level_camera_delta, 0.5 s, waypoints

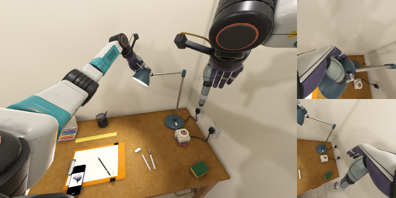R 177 209 300, 0 100 0, 57 0 82, 93, tips 15 -10 122, 21 103 119, 4 105 123, -13 105 119, -28 101 98. L -14 322 700, 77 61 -18, 25 -55 -80, 46, tips 15 -19 122, 21 -79 123, 4 -80 123, -12 -86 119, -28 -92 103. Camera 1591, 0 62 78, 100 0 0

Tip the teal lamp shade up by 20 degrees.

R500500500 L500499498508500501485t504464486i499521497m500511497r500506500l500500500
